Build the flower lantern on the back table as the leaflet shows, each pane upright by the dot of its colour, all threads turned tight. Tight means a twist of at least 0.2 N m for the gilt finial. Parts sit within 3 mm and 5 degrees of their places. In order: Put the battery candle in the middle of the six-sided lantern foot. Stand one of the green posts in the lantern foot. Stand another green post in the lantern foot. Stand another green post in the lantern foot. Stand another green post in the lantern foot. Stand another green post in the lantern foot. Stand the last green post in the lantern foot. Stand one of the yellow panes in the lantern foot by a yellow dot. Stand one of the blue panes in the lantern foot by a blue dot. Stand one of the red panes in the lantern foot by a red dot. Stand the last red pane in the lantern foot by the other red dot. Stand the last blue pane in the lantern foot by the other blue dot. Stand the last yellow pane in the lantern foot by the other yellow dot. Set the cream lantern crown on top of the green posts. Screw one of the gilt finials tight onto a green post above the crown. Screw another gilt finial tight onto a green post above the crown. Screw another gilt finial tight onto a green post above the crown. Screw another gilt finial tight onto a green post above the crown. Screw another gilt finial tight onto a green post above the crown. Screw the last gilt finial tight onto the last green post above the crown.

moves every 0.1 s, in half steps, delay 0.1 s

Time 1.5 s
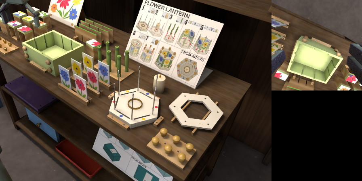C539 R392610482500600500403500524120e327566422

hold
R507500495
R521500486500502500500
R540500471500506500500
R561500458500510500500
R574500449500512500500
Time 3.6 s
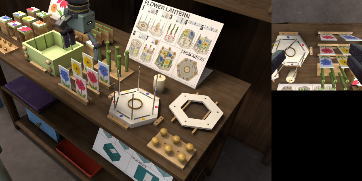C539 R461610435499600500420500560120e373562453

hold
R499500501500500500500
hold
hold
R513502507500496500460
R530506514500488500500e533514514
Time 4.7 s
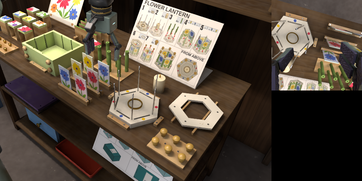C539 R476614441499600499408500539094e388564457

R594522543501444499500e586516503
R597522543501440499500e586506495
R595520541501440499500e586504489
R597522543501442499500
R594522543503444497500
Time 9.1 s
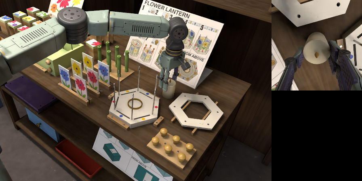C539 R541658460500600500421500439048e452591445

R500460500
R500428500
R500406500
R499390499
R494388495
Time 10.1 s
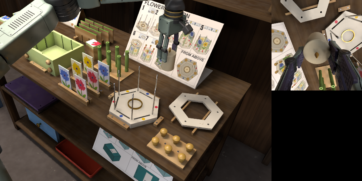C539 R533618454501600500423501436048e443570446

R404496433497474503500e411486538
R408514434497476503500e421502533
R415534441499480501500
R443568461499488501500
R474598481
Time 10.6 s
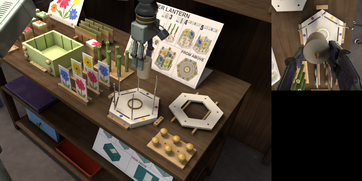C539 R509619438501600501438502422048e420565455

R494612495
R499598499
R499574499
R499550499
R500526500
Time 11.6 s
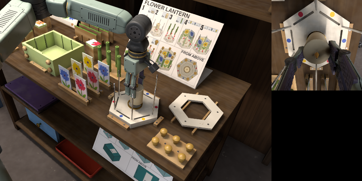C539 R506647435500600500439500421048e419577459

R495518506
R496518504
R497518503
R499514501
R500508500
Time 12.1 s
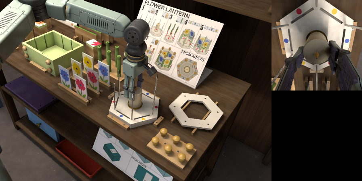C539 R505652436501600500439500421048e418580460

hold
hold
R500500500499500501520
hold
hold
hold
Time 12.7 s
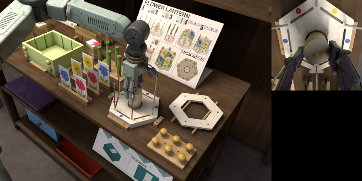C539 R505652436500600499439499421053e418580460

hold
hold
R500492500
R500478500
R501454501
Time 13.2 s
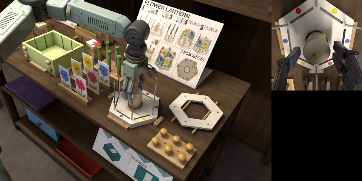C539 R505652436500600499439499421068e418580460

R501430501
R499412501
R496402507
R490418529
R480446560500500500500
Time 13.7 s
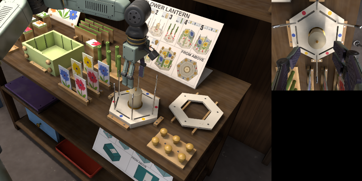C539 R505636437500600499439500421068e416571458

R470476586500500500468
R466496596
R465502601
R463504602
R463504599
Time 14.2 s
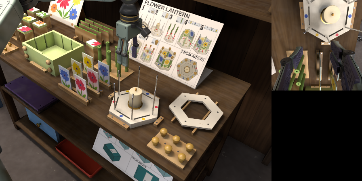C539 R497626458500600499439499421055e407571459

R466504596
R467514592
R472532578
R481544553
R491542524
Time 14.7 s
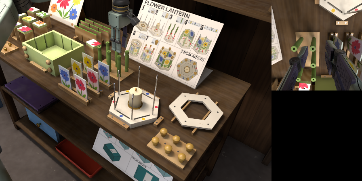C539 R488629483500600499439499421036e401575461

R499530507
hold
hold
R500500500
hold
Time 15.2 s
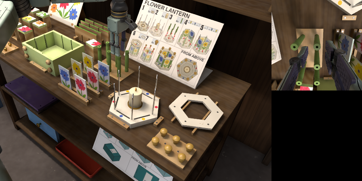C539 R487636486500600499439500421036e400578462

R500508500501498501500
R499522499
R500538497
R500554500
R500556500
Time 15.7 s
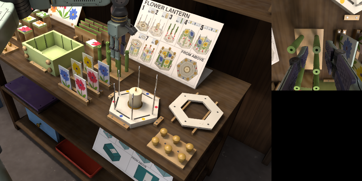C539 R487640486500600500440500420036e400580463

R500548500
R500528500
R500514500
hold
hold
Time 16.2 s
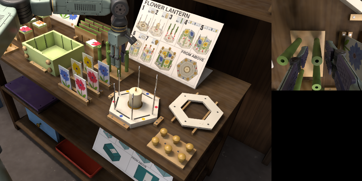C539 R487650486500600500440500420036e400585464

R500498500500500500464
hold
hold
hold
hold
hold
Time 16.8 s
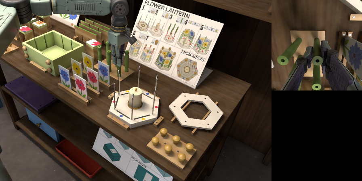C539 R487650486500600500440500420016e400585464

hold
hold
hold
hold
R500484500
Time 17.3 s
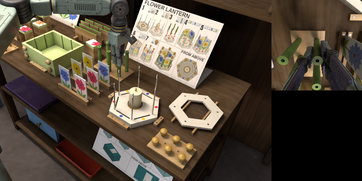C539 R487650486500600500440500420015e400585464

R500466500
R500446500
R500432500
R500410500
R501396499500500500500
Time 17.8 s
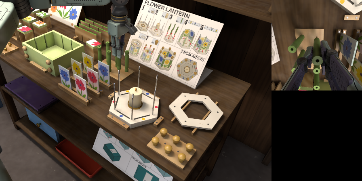C539 R487637486500600500440500420015e400580463

R505390491
R510392480
R524412457
R538436435
R550464416
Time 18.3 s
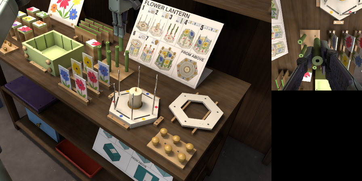C539 R491611480500600500440500420015e403567459

R554486406
R555496401
R555500401
R555500401
R555500401
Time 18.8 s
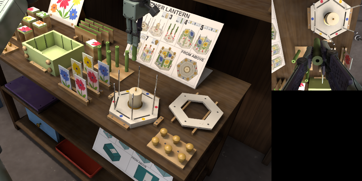C539 R505608455500600500440500420015e415562455

R555500404
R555500401e564506480
R553502407e566518482
R546504417e560516479
R533512441
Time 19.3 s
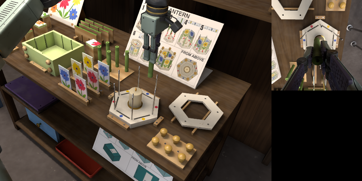C539 R520608429500600500440500420015e431563449

R520518467
R508514488
R503506497
hold
hold
R500512500
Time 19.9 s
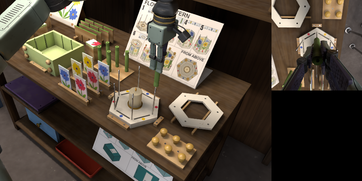C539 R523611423500600500440500420015e438565447

R500522500499500501500
R501528501
R500532500
R500550500
R499570501
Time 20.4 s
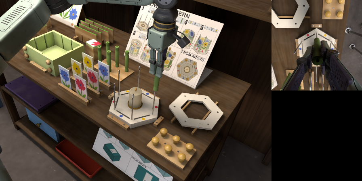C539 R523616422499600500440499420015e438567448

R500586500
R500594500
R500586500
R500572500
R500552500
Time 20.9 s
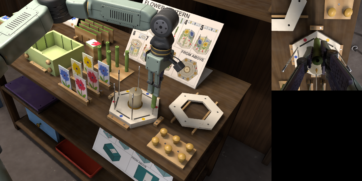C539 R523638423499600500440499420015e438577451

R500532500
R500514500
hold
R500500500
hold
R500500500500500500521
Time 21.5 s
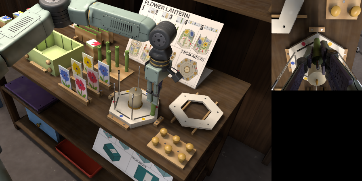C539 R523646423499600500440499420015e438581452

hold
hold
hold
hold
hold
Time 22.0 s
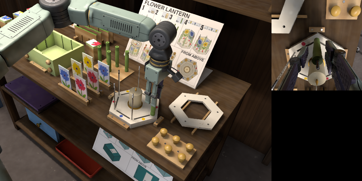C539 R524646423499600500440499420036e438581452

R500498500
R500484500
R499464501
R497434503
R496418510
R486426539
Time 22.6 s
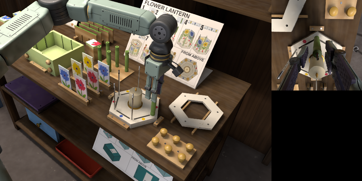C539 R523638423499600500440499420036e438577452

R475450572
R463474596
R462492604
R461500605
R461500605
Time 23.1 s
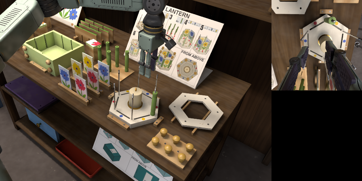C539 R516626442500600499440499420036e427573455

R462500604
R462502604
R462502604
R461500608501500499500
R459500606
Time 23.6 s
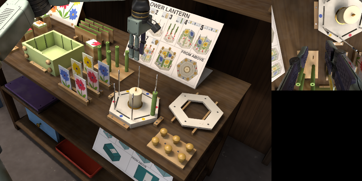C539 R506627470499600499440499420036e417575459

R460504602
R467518592
R473534576
R484544547
R492540520
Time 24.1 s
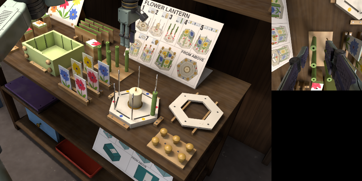C539 R496630495500600499440499420036e413579461

R500522503
R500508500
hold
hold
R501514499
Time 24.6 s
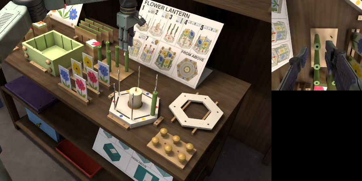C539 R495636498500600500440500420036e413582462

R500530497503500500500
R499548499
R500558500
R501554499
R500538500
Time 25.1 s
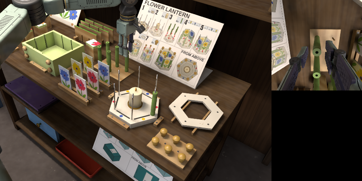C539 R495645497500600501440501420036e412586463

R500520500
hold
hold
R500500500500502500464
hold
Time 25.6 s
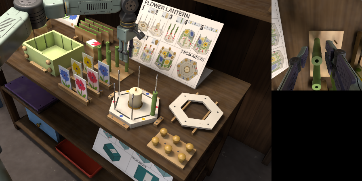C539 R495650497500600501440501420036e411589463

hold
hold
hold
hold
hold
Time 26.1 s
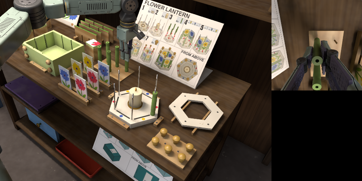C539 R495650497500600501439501421016e411589463

hold
hold
hold
R500484500
R500464500
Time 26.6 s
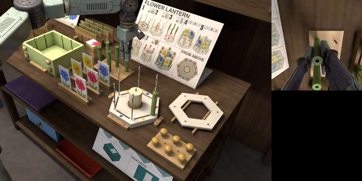C539 R495650497500600501439501421015e411589463

R500444500
R500430500
R500412500
R500396497
R504390490
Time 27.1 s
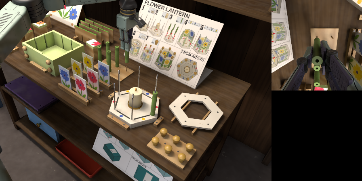C539 R495634497500600501439501421015e412581461

R510394480
R526414456
R540434433
R549464414
R553488407
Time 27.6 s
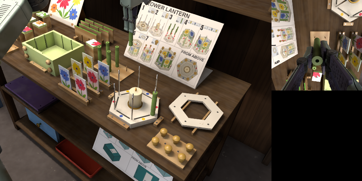C539 R501609488500600501439501421015e418569457

R557498403
R557500400
R554500403
R555502404
R554502406
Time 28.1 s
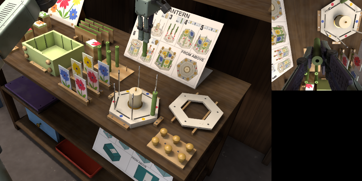C539 R515607463500600501439501421015e427566452

R547504416
R533512441
R520518467
R509516487
hold
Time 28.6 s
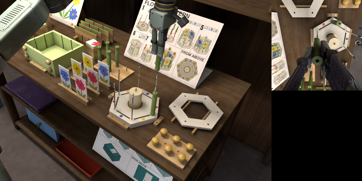C539 R525609445500600501439501421015e437566448

hold
hold
R500510500497500500500
R500522500
R499530501
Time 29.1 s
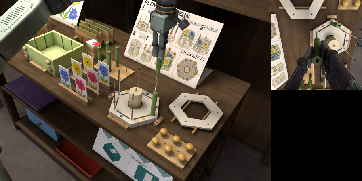C539 R526611443500600500439500421015e437567448

R499530501
R500548500
R500570500
R500588500
R500594500
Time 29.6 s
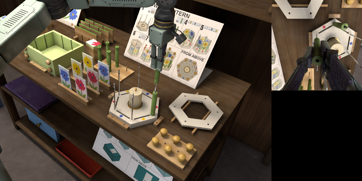C539 R526626444500600500439500421015e437573451

R500590500
R500574500
R500550500
R500532500
R500514500
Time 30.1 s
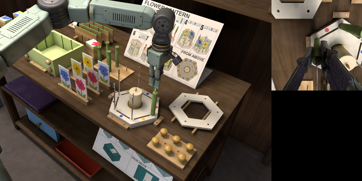C539 R526645444500600500439500421015e436582454

R500504500
hold
hold
R500500500500500500521
hold
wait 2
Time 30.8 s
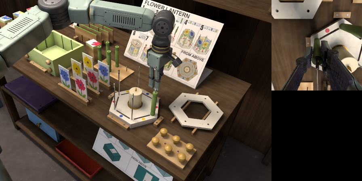C539 R526646444500600500439500421020e436583454

hold
hold
R500492500
R500478500
R500454500
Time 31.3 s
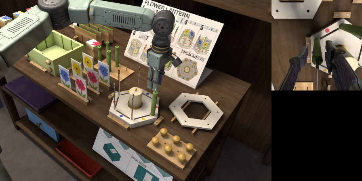C539 R526646444500600500439500421036e436583454

R499430501
R488420513
R465430535
R444452558
R434478569
